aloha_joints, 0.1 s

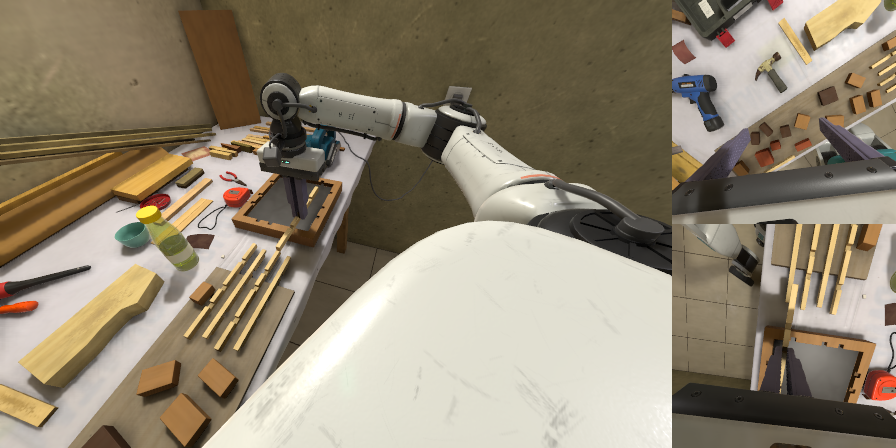R joints 80 55 -72 98 -93 101 -73, 473 -300 83, -1 1 -100, 90 43 0, 9. L joints 117 74 -84 120 113 -112 51, 330 330 226, 1 0 -100, 0 -100 0, 128. Torso joints 359. Base. Camera 125 -59 460, 48 -51 -71, -73 -68 0
[2.034, 1.289, -1.472, 2.098, 1.976, -1.958, 0.895, 1.00, 1.405, 0.957, -1.260, 1.710, -1.631, 1.758, -1.281, 0.07, 0.359, 0.000, 0.000, 0.000]

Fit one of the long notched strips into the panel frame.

[2.034, 1.288, -1.473, 2.098, 1.977, -1.958, 0.895, 1.00, 1.415, 0.953, -1.262, 1.541, -1.666, 1.749, -1.448, 0.00, 0.359, 0.000, 0.000, 0.000]
